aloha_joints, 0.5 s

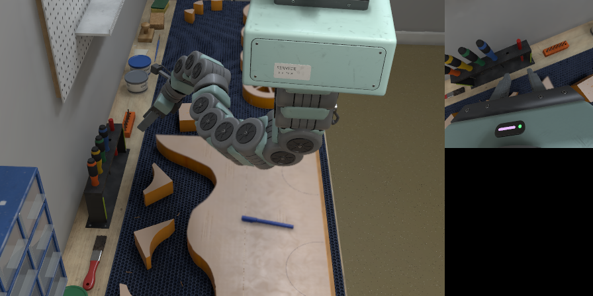R joints -3 6 -29 21 -20 -31 -70, 540 454 184, 6 60 -80, 100 -9 1, 44. Torso joints 584. Base. Camera -832 34 1269, 76 10 -64, 14 -99 0
[-0.051, 0.111, -0.500, 0.359, -0.348, -0.541, -1.215, 0.40, 0.584, 0.000, 0.000, 0.000]

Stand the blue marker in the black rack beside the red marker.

[-0.382, 0.084, -0.504, 0.475, -0.830, -0.641, -1.297, 0.40, 0.583, 0.000, 0.000, 0.000]
